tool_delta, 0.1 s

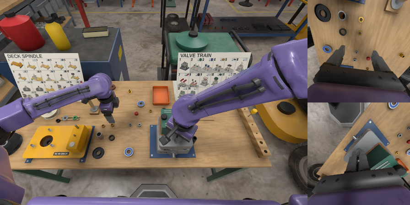R 96 525 212, 0 100 0, -81 0 59, 10. L -206 584 366, 0 100 0, -1 0 100, 80. Base. Camera 716, 0 80 60, 100 0 0

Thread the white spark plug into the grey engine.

R499501500500500501490 L500501500500500500500 B500500500
